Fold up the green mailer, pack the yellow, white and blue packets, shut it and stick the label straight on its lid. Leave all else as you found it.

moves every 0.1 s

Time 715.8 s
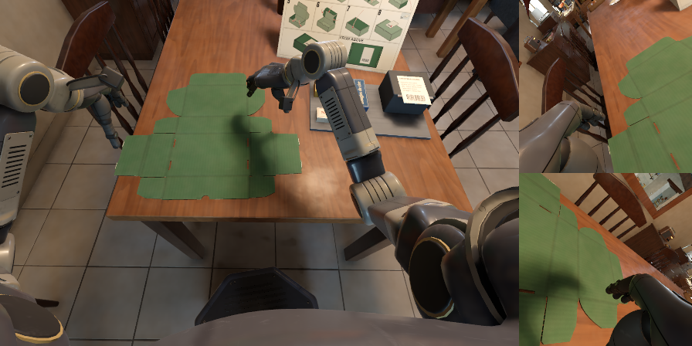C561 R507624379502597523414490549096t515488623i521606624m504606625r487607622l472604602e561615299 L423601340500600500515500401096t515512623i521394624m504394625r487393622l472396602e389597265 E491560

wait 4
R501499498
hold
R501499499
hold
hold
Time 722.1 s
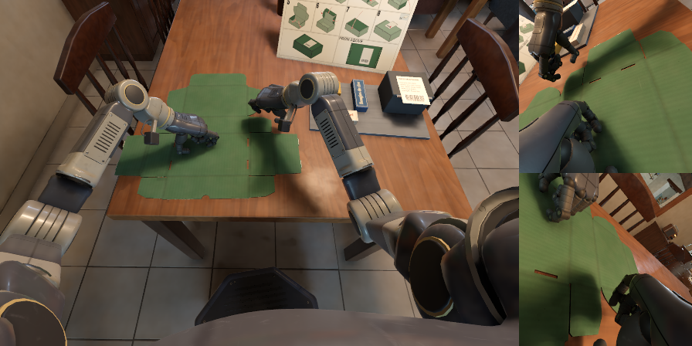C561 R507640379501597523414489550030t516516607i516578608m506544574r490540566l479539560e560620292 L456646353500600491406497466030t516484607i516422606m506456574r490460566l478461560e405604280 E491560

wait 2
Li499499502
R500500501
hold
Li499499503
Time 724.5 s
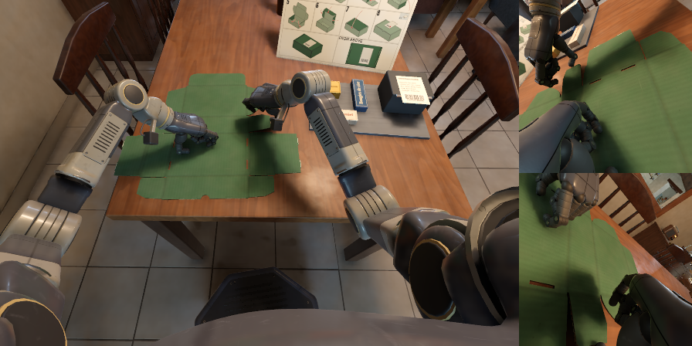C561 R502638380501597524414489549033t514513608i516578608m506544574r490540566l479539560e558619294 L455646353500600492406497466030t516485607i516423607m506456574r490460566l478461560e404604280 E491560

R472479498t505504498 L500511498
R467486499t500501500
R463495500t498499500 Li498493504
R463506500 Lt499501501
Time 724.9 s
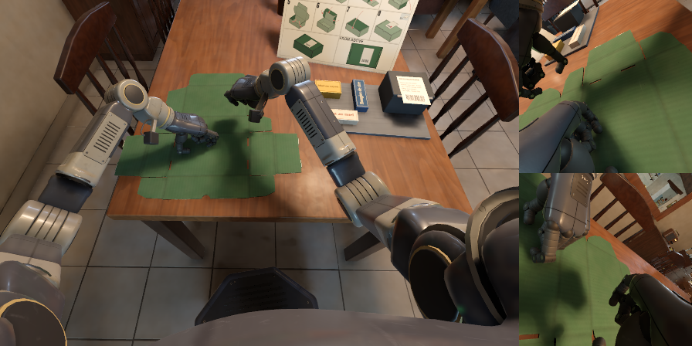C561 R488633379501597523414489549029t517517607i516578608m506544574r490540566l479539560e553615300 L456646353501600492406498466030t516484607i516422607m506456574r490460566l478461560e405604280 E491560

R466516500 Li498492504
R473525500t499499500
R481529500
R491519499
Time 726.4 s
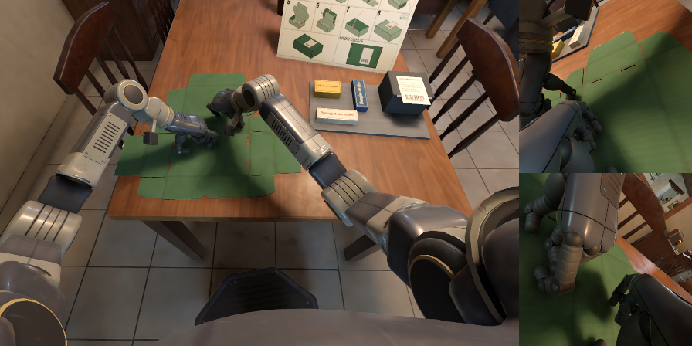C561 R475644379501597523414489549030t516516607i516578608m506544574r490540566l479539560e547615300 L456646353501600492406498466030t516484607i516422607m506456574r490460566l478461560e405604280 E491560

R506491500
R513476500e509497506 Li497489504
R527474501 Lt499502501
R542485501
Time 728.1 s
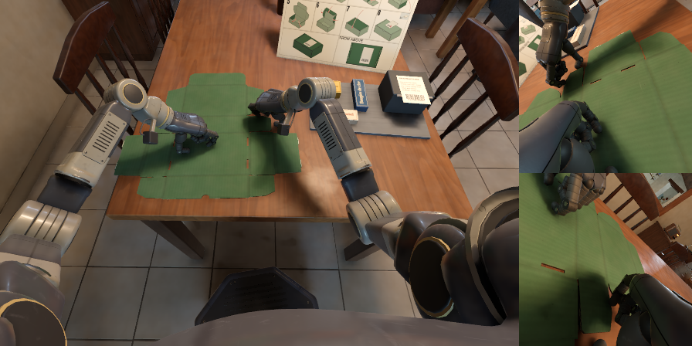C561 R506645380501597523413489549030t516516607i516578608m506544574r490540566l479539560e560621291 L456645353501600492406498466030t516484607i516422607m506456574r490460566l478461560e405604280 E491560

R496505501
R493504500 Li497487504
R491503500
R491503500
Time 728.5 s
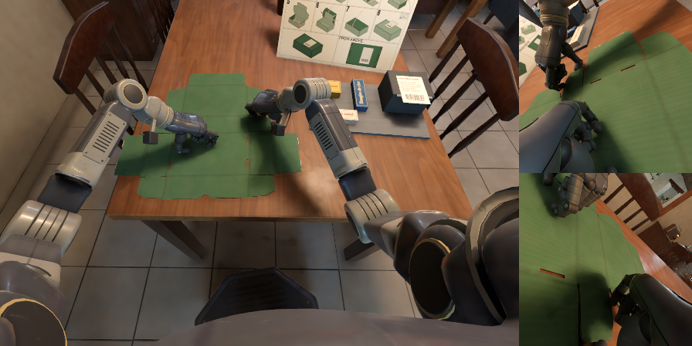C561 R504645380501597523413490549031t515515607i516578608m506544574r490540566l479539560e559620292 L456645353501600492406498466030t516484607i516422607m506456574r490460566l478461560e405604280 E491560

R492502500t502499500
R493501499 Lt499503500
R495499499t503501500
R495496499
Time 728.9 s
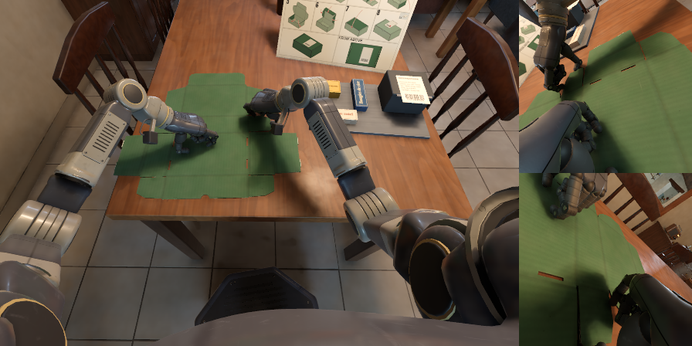C561 R503645380501597523413490549032t514514608i516578608m506544574r490540566l479539560e558620293 L455645353501600492406498466031t516485607i516422607m506456574r490460566l478461560e405604280 E491560

R494492499t504502499
R491485499t504503499
R487479499
R481477498t504504499
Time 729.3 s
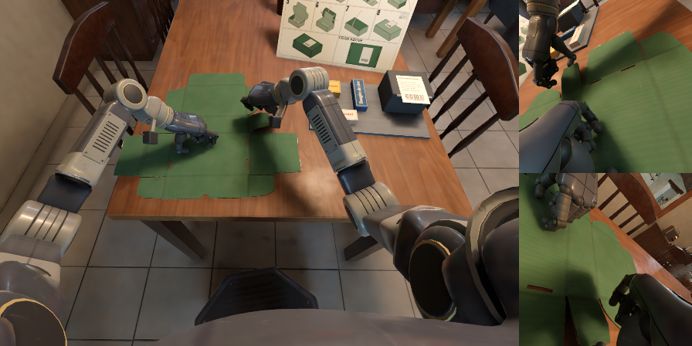C561 R500637380501597523413489549032t514514608i516578608m506544574r490540566l479539560e558618295 L455645353501600492406498466031t516485607i516422607m506456574r490460566l478461560e404604280 E491560

R474480498 Li497487504
R465489498t505504499
R458500498
R458511499t504503499 Lt500502499
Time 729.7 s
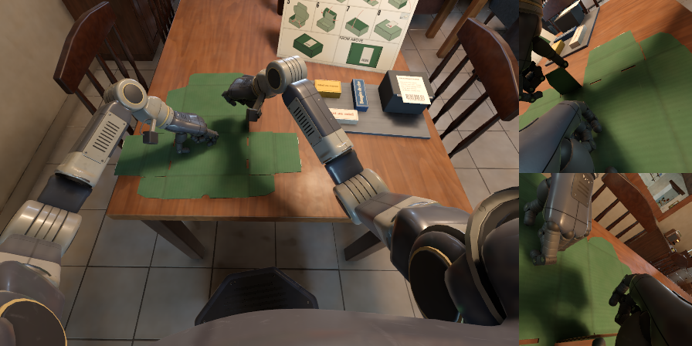C561 R486633380501597522413490549029t518517607i516578608m506544574r490540566l479539560e553615301 L456645353501600492406498466031t516484607i516421607m506456574r490460566l478461560e405604280 E491560

R463513500t501501499
R472523499
R481529499
R491520499t499499500
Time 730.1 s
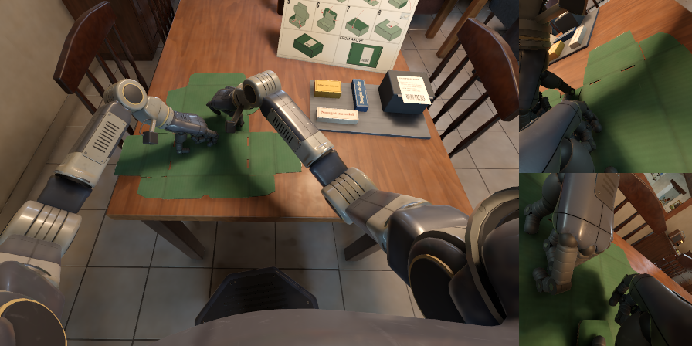C561 R476642380501597522413490549028t519518606i516578608m506544574r490540566l479539560e547615301 L456645353501600492406498466031t516484607i516421607m506456574r490460566l478461560e405604280 E491560

R498506500t498498500
R500504500t498497501
hold
R502502501t499497501 Li498489504
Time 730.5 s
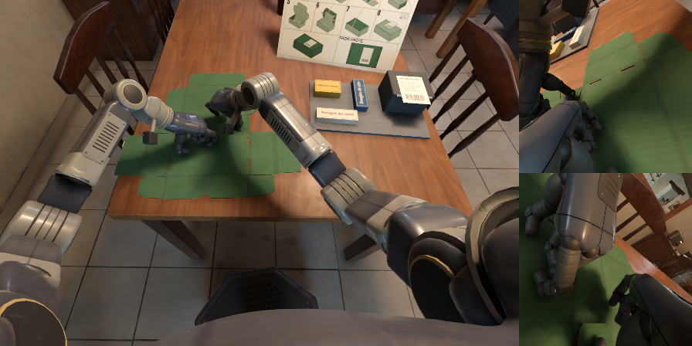C561 R475643380501597523413489549029t517517606i516578608m506544574r490540566l479539560e547615301 L456645353501600492406498466031t516484607i516421607m506456574r490460566l478461560e405604280 E491560

R507489501t499497501e506497503
R514476502
R522472502t499498500
R528475500t499500500
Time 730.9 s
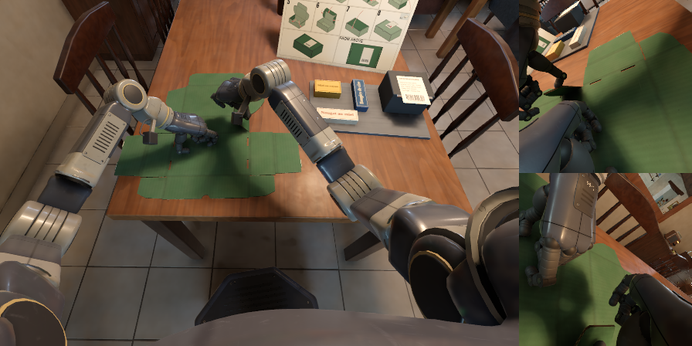C561 R480635380501597523413489549031t516515607i516578608m506544574r490540566l479539560e550614302 L456645353501600492406498466031t516484607i516421607m506456574r490460566l478461560e405604280 E491560

R526471498t500501500 Li497490504
R523469494
R525483480
R528499465
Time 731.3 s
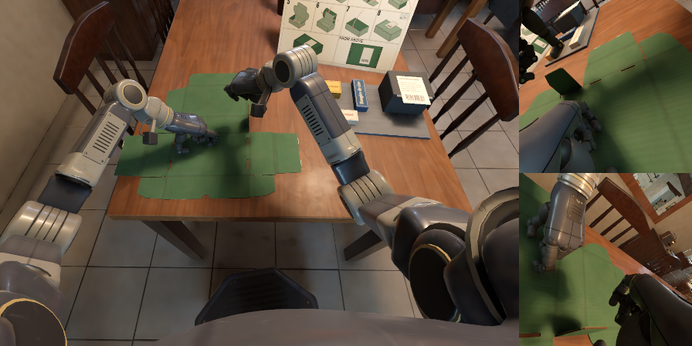C561 R493624373501597523413489549031t516515607i516578608m506544574r490540566l479539560e555615300 L456645353501600492406498466031t516485607i516421607m506456574r490460566l478461560e405604280 E491560

R530507457
R529509455
R522513453
R514515451
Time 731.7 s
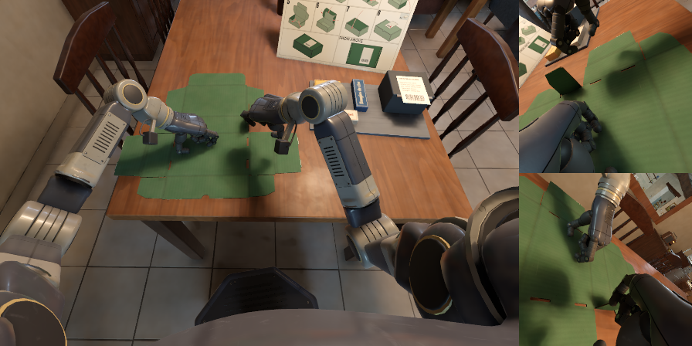C561 R504628353500597524414488549031t516515607i516578608m506544574r490540566l479539560e559626281 L456645353501600492406498466031t516485607i516421607m506456574r490460566l478461560e405604280 E491560

R511516449 Lt500502500
R510518449 Li498491504
R507523452
R504527458
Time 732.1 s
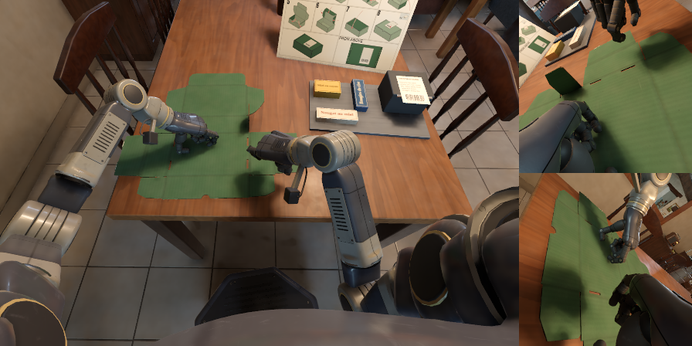C561 R507637331500597523413488549031t516515607i516578608m506544574r490540566l479539560e552632253 L456645353501600492406498466031t516485607i516421607m506456574r490460566l478461560e405604280 E491560

R502518475
hold
R500502500 Lt501502500
hold
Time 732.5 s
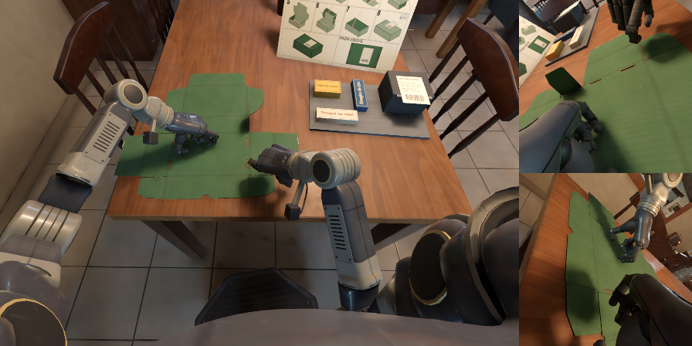C561 R507640327501597523413489549031t516515607i516578608m506544574r490540566l479539560e548631242 L456645353501600492406498466031t516485607i516421607m506456574r490460566l478461560e405604280 E491560

R500503500
R500511500
R499519500
R498514501 Li498491504
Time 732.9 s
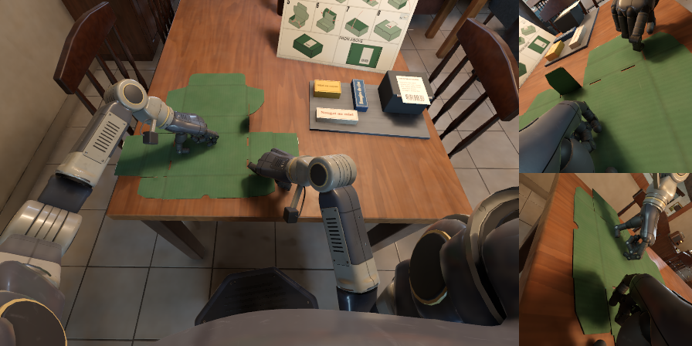C561 R507645327501597523413489549031t516515607i516578608m506544574r490540566l479539560e547630239 L456645353501600492406498466031t516485607i516421607m506456574r490460566l478461560e405604280 E491560

R497505501
R494503501
R491503500
R491503500
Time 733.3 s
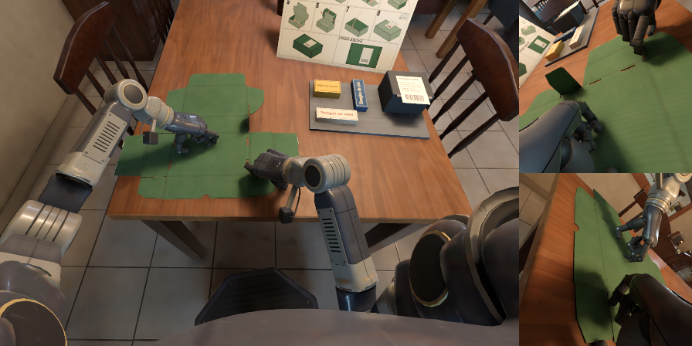C561 R505645327501597523413490549031t514515607i516578608m506544574r490540566l479539560e547630240 L456645353501600492406498466031t516485607i516421607m506456574r490460566l478461560e405604280 E491560

R494502500t502500500 Lt501501500
R495500500t503501500
R495498500t504501499 Li498491504
R495496500t504502499 Lt501501499
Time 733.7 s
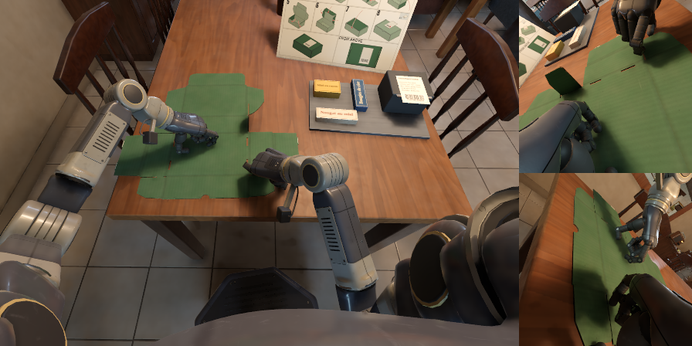C561 R504645327502597523413490549032t514514608i516578608m506544574r490540566l479539560e548630240 L455645353501600492406498466031t516485607i516421607m506456574r490460566l478461560e405604280 E491560

R495492500
R492485499t504503498
R488478499t504504498 Lt501501499
R482476499
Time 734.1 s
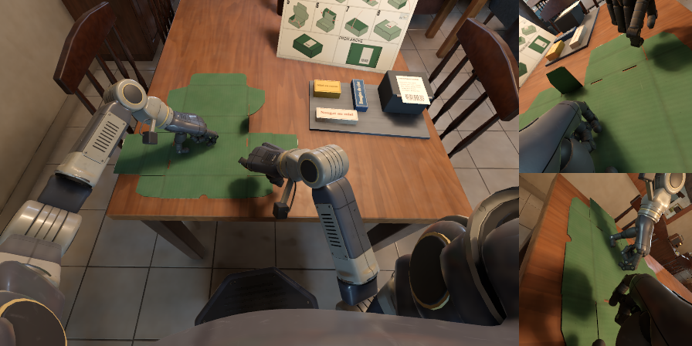C561 R500637327501597523413489549030t518516607i516578608m506544574r490540566l479539560e550631246 L455645353501600492406498466031t516484607i516421607m506456574r490460566l478461560e405604280 E491560

R478478500500500500500t501502499
R473485499500496500500t498499500 Li498492504
R468493498500491500500 Lt500501500
R468500497500486501500e507497530
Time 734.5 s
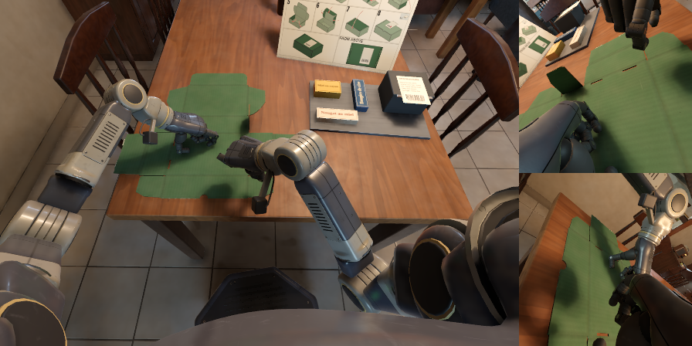C561 R488632327499597523409490540030t517516607i516578608m506544574r490540566l479539560e554631261 L456645353501600492406498466030t516484607i516421607m506456574r490460566l478461560e405604280 E491560

R471506497500484501500t499499500
R475512497500483500500
R477516496500483501500
R482522496500485501500
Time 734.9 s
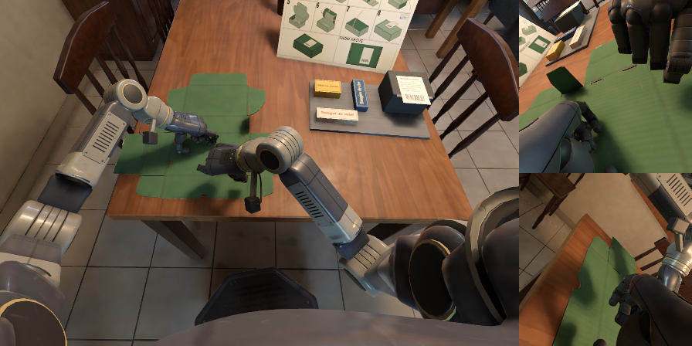C561 R476638325493597522402489516030t516516607i516578608m506544574r490540566l479539560e556630270 L456645353501600492406498466030t516484607i516421607m506456574r490460566l478461560e405604280 E491560

R487525497500487501500
R493516498500492501500
Lt500502500
Li498493504
hold
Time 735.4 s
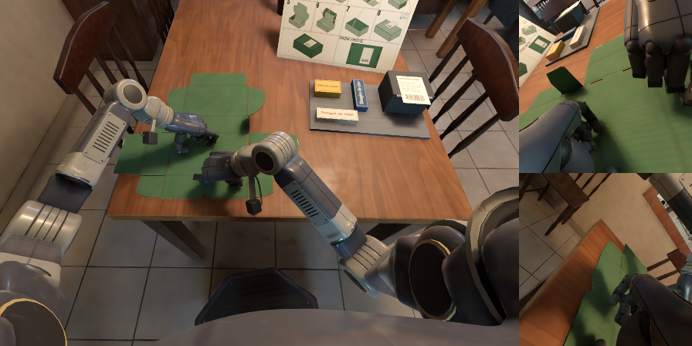C561 R473644324490597521401489506030t516516607i516578608m506544574r490540566l479539560e556630269 L456645353501600492406498466031t516484607i516421607m506456574r490460566l478461560e405604280 E491560

R502498501
R506485501500502500500 Lt500501500
R512474501500505500500 Li498492504
R524479501500510500500
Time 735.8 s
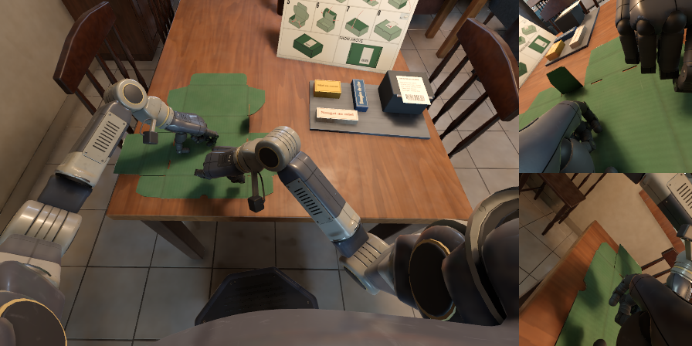C561 R476638325491597522401489510030t516516607i516578608m506544574r490540566l479539560e556629270 L456645353501600492406498466031t516485607i516422607m506456574r490460566l478461560e405604280 E491560

R536490502500515500500
R540495503500517500500
R540496503500517499500
R540497503499517499500
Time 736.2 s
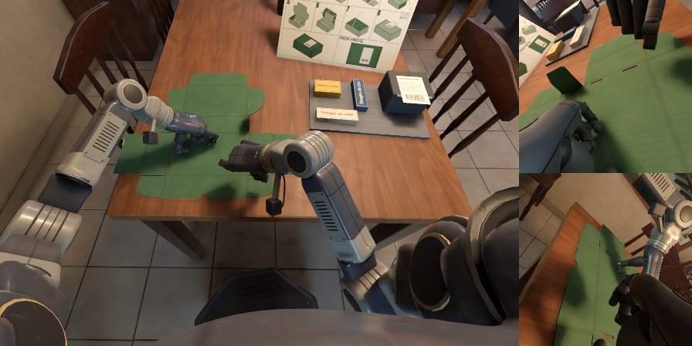C561 R493634326496597523406488533030t516516607i516578608m506544574r490540566l479539560e554631256 L456645353501600492406498466031t516485607i516422607m506456574r490460566l478461560e405604280 E491560

R539499503499517499500
R529512502500512499500
R517524501500507499500
R508519501
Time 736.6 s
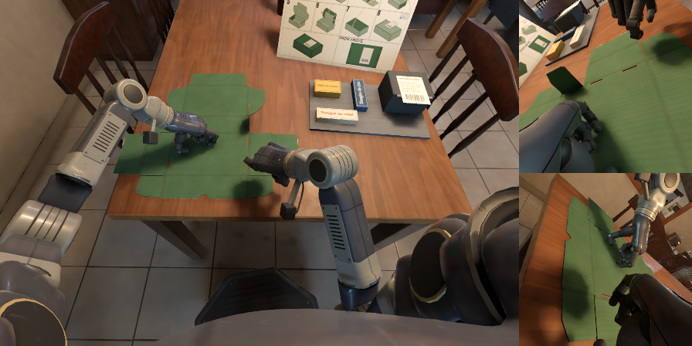C561 R506639326501597523414489550030t516516607i516578608m506544574r490540566l479539560e548631242 L456645353501600492406498466031t516485607i516422607m506456574r490460566l478461560e405604280 E491560

R502506500500501500500
hold
hold
R500511501
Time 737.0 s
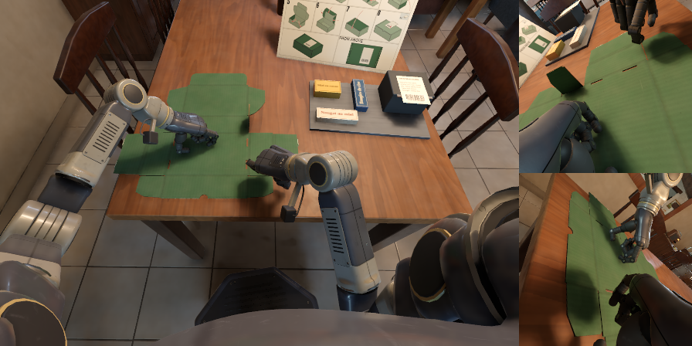C561 R506640326501597523415489551030t516516607i516578608m506544574r490540566l479539560e547630240 L456645353501600492406498466031t516485607i516422607m506456574r490460566l478461560e405604280 E491560

R500520501
R499515500
R497505500
R493503500
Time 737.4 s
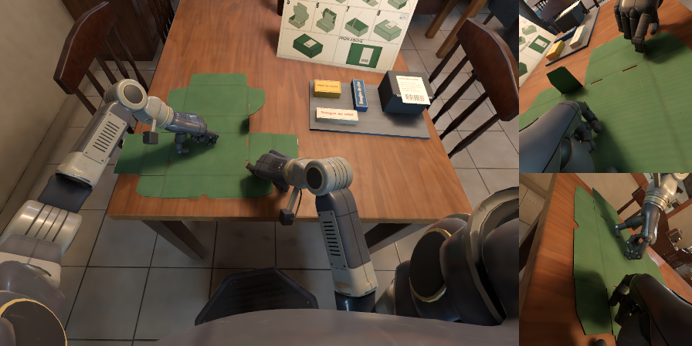C561 R506645327501597523415489551030t515516607i516578608m506544574r490540566l479539560e546630237 L456645353501600492406498466031t516485607i516422607m506456574r490460566l478461560e405604280 E491560

R490503500
R490502500
R492502500
R493500500t503501500
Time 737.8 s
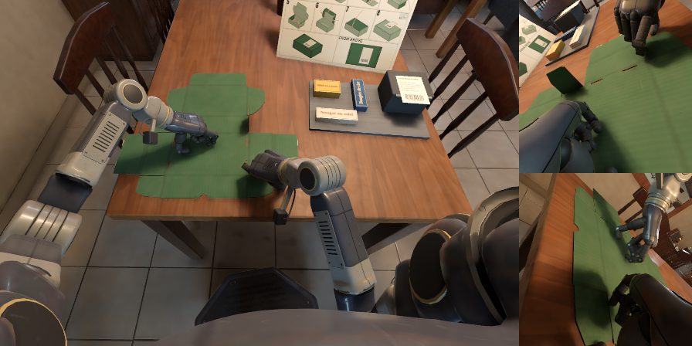C561 R503645327502597523415490551032t514514607i516578608m506544574r490540566l479539560e547630239 L455645353501600492406498466031t516485607i516422607m506456574r490460566l478461560e405604280 E491560

R494498500 Lt500500499
R495496500t504503499
R494493499 Li498491504
R492485499t504504498
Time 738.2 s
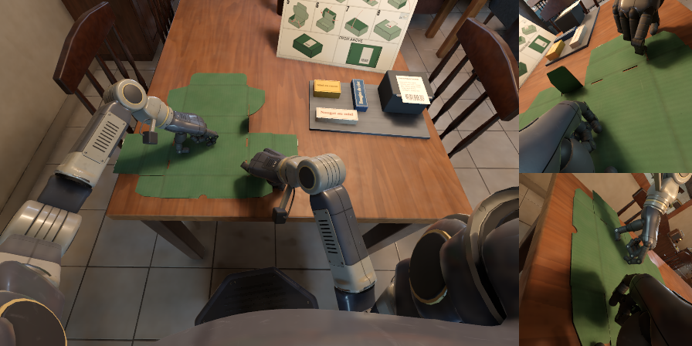C561 R502644327502597523415490551033t515513608i516578608m506544574r490540566l479539560e547630240 L455645353501600492406498466030t516484607i516422607m506456574r490460566l478461560e405604280 E491560

R488478499t503505498 Lt500501500
R481476500t503505497 Lt501501500
R479479501500500500500t500501499
R474486499500495500500t498499500
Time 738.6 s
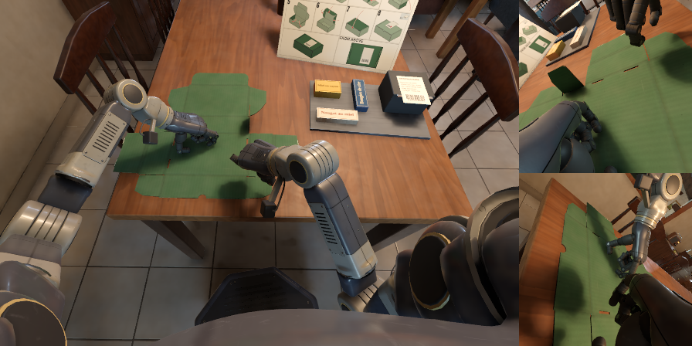C561 R496634327501597523414489551028t518518606i516578608m506544574r490540566l479539560e553632253 L456645353501600492406499466030t516484607i516421607m506456574r490460566l478461560e405604280 E491560

R468494498500490500500t498498501
R468501497500486500500e508496532
R472505497500484501500e506496525 Lt501502500
R476511497500484501500
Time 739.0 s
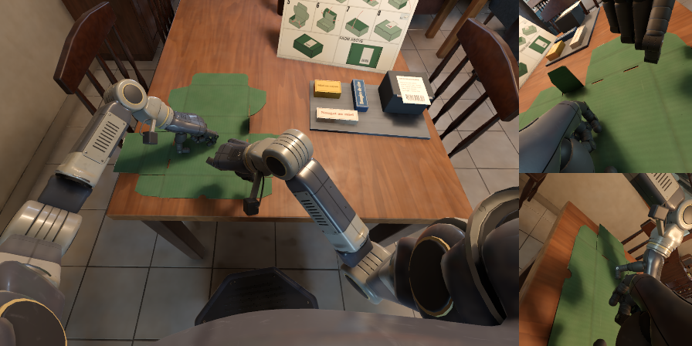C561 R482634326497597523406490533030t516516607i516578608m506544574r490540566l479539560e556630267 L456645353501600492406499466030t516484607i516421607m506456574r490460566l478461560e405604280 E491560

R478516497500483501500
R482521497500484501500 Li498491503
R488523498500487501500
R494516498500493501500
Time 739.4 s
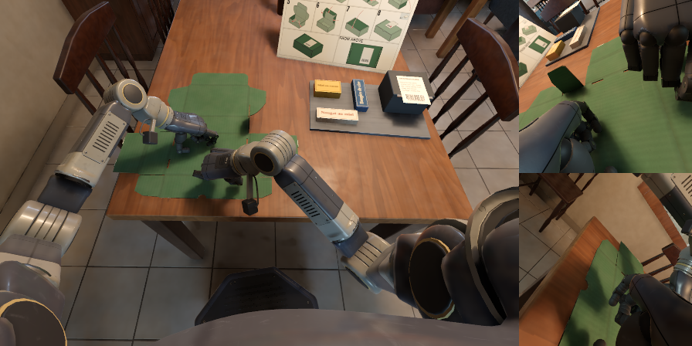C561 R473642324492597521401489510030t516516607i516578608m506544574r490540566l479539560e557629270 L456645353501600492406498466030t516484607i516421607m506456574r490460566l478461560e405604280 E491560

hold
Lt501502501
R501500501500500500500
Lt501503501i498492504
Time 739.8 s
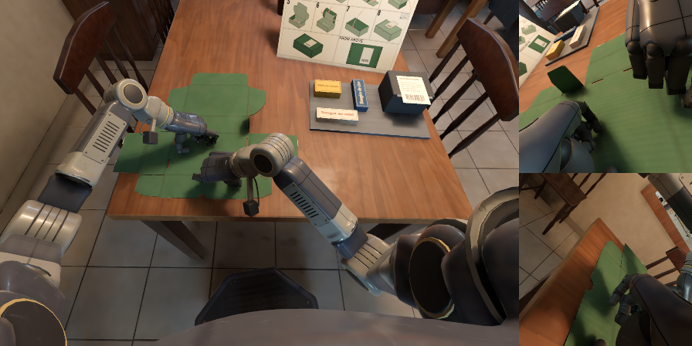C561 R473644324491597521401489508030t516516607i516578608m506544574r490540566l479539560e557629270 L456645353501600492406498466030t516484607i516421607m506456574r490460566l478461560e405604280 E491560

R501497500 L501509497
R506485500500502500500 L501501497
R512474501500505500500 L500493495e496496500
R525478501500510500500 L496493488t500500499e492499493
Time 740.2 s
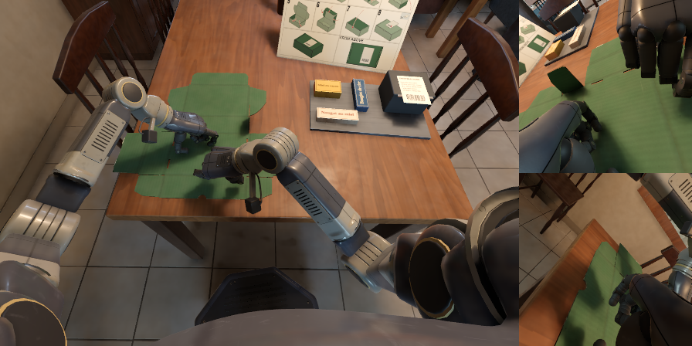C561 R476638324492597521401489512030t516516607i516578608m506544574r490540566l479539560e557629271 L456644352500600491406497466035t516486608i515416611m506456574r490460566l478461560e404603279 E491560

R536489500500515500500 L491496480500501501500t500498499i500500499e491504485
R540495499500517500500 L488498475500502500500t499498499i501506497e491507481
R540495500500517499500 L488500477500502500500i501507497
R540496502500517499500 L492506487i501505498
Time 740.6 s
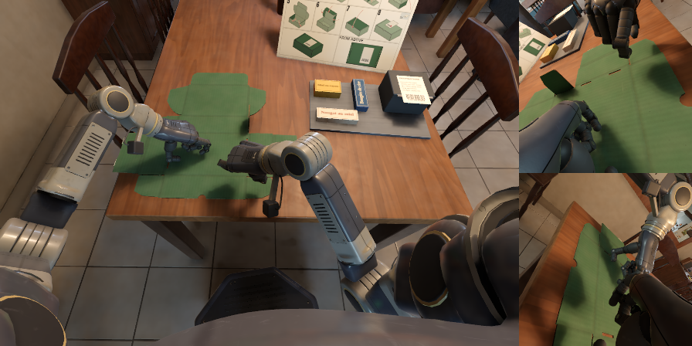C561 R492634325497597523407489535030t516516607i516578608m506544574r490540566l479539560e554631256 L451643343500600491405497468032t516484607i515419608m506456574r490460566l478461560e400606272 E491560

R539499502500516499500 L497512496
R529513501500512499500 L500514499
R517524500500507499500 L500514499
R507519500 L500515499
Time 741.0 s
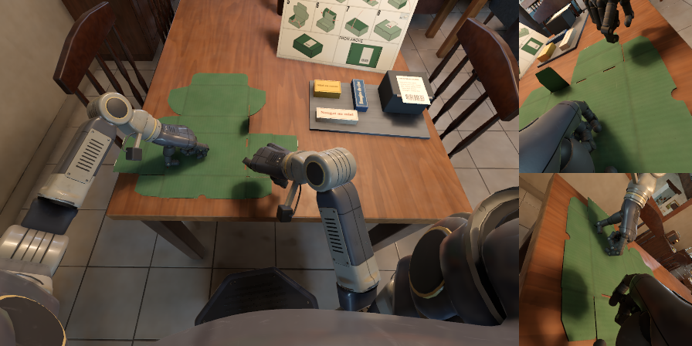C561 R505638326501597523415489552030t516516607i516578608m506544574r490540566l479539560e547630241 L449646343500600492405497468030t516484607i516421606m506456574r490460566l478461560e400607271 E491560

R502508501
hold
Lt500501501i499501503
L500515499
Lt500502501
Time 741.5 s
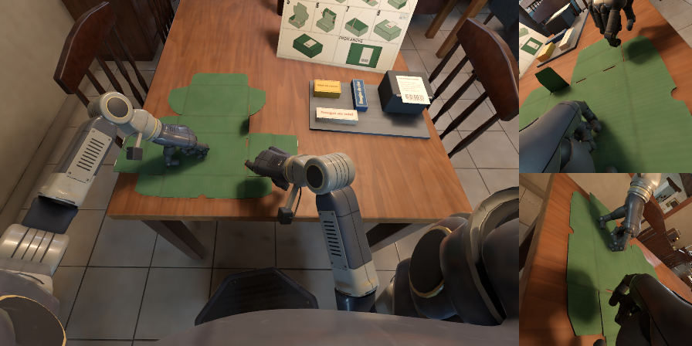C561 R505640326502597523415489552030t516516607i516578608m506544574r490540566l479539560e546630239 L449645343499600492405497468030t516484607i516421606m506456574r490460566l478461560e400607271 E491560

R499500502 Li499501503
hold
R499500501
R499500501 Li499500503
hold
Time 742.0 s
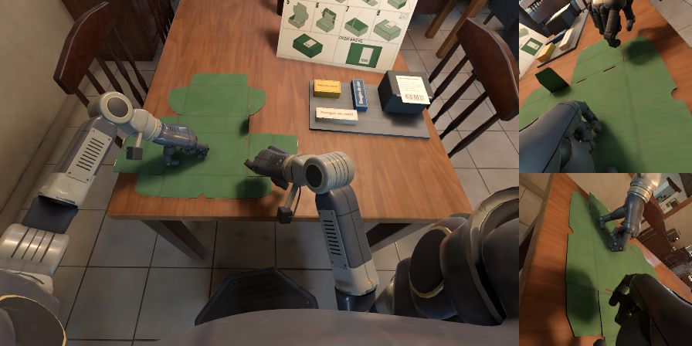C561 R505640326502597523415489552030t516516607i516578608m506544574r490540566l479539560e546630240 L450645343499600492405497468031t516485607i516422607m506456574r490460566l478461560e400607271 E491560

hold
R500511500
R500520500
R498515501 Li499499503
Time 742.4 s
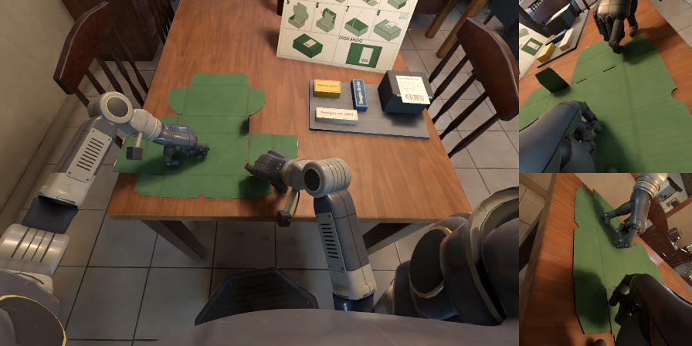C561 R505645326502597523415489552030t516516607i516578608m506544574r490540566l479539560e544630237 L450645343499600492405497468031t516485607i516422607m506456574r490460566l478461560e400607271 E491560

R496506501 Li499499504
R493503501
R490503501
R490502501 Lt499500500i499498504
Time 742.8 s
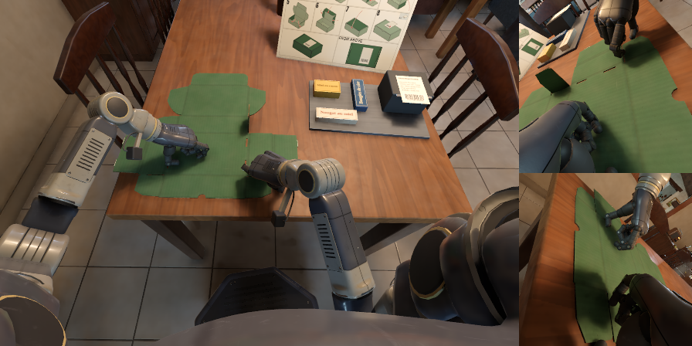C560 R503645326503597523415490552031t514515607i516578608m506544574r490540566l479539560e545630237 L450645343500600492405497468031t516485607i516423607m506456574r490460566l478461560e400607271 E491560

R492502501 Lt500499500
R493502501
hold
Rt503502499 Li499497504
Rt504503499
hold
